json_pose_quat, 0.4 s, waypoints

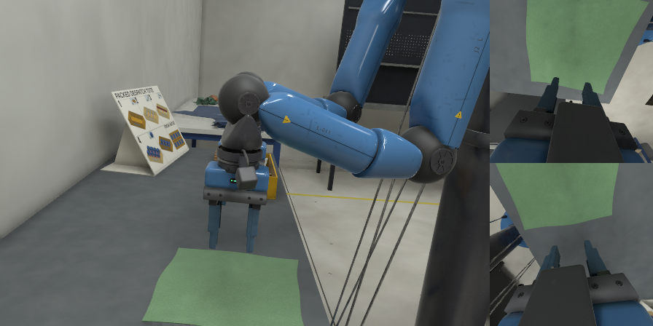R 428 81 913, 0 0 -100, 100 -6 0, 50. L 437 282 914, 1 -1 -100, -100 6 -1, 48. Base. Camera 441 873 1193, -3 -97 -25, -100 1 7
{"right": {"position": [0.428, 0.081, 0.913], "rotation": [0.001, 0.728, 0.685, -0.001], "gripper": 0.050}, "left": {"position": [0.437, 0.282, 0.914], "rotation": [0.001, -0.686, 0.727, -0.006], "gripper": 0.048}, "base": [0.000, 0.000, 0.000]}

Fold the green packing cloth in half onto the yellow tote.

{"right": {"position": [0.426, 0.129, 0.883], "rotation": [-0.001, 0.729, 0.684, 0.000]}, "left": {"position": [0.438, 0.319, 0.882], "rotation": [0.002, -0.683, 0.730, -0.001], "gripper": 0.051}}
